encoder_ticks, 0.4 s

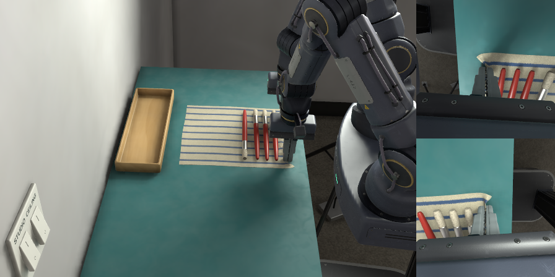R joints -1 26 -6 134 -45 24 -57, 316 -223 873, 1 1 -100, -100 -8 -1, 2. L joints -38 47 5 120 -38 32 -8, 298 -27 873, 1 0 -100, 100 8 1, 1. Torso joints 542. Base. Camera 350 1096 1783, 11 -78 -61, -99 -15 1
2041,2343,1981,3575,1533,2325,1398,2,1618,2588,2109,3410,1617,2414,1959,1,542,0,0,2048

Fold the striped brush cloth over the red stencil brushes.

2055,2315,2013,3559,1576,2375,1359,0,1636,2563,2127,3400,1635,2451,1932,0,542,0,0,2048
